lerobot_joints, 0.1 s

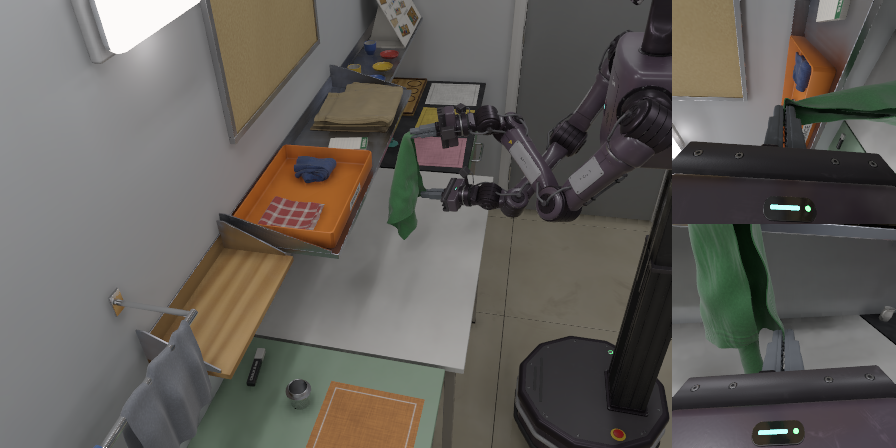R joints 25 -2 -69 60 66 -25 18, 620 -11 247, 97 -19 -18, -16 -98 14, 2. L joints 30 -3 -52 93 73 -38 -105, 645 39 489, 97 22 -15, -14 -3 -99, 2. Torso joints 944. Base. Camera 362 1566 1324, 27 -76 -59, -96 -28 -8
{"right_j1.pos": 24.6, "right_j2.pos": -1.8, "right_j3.pos": -68.9, "right_j4.pos": 59.6, "right_j5.pos": 66.0, "right_j6.pos": -25.4, "right_j7.pos": 18.2, "right_grip.pos": 2, "left_j1.pos": 30.4, "left_j2.pos": -2.8, "left_j3.pos": -52.5, "left_j4.pos": 92.9, "left_j5.pos": 72.6, "left_j6.pos": -37.8, "left_j7.pos": -105.1, "left_grip.pos": 2, "t1.pos": 943.8, "forward.pos": 0.0, "left.pos": 0.0, "turn_left.pos": 0.0}

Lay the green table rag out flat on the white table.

{"right_j1.pos": 26.1, "right_j2.pos": 1.7, "right_j3.pos": -71.3, "right_j4.pos": 62.2, "right_j5.pos": 65.6, "right_j6.pos": -27.5, "right_j7.pos": 14.2, "right_grip.pos": 0, "left_j1.pos": 28.6, "left_j2.pos": 2.1, "left_j3.pos": -50.8, "left_j4.pos": 97.4, "left_j5.pos": 65.4, "left_j6.pos": -40.2, "left_j7.pos": -101.3, "left_grip.pos": 0, "t1.pos": 944.0, "forward.pos": 0.1, "left.pos": 0.0, "turn_left.pos": 0.0}
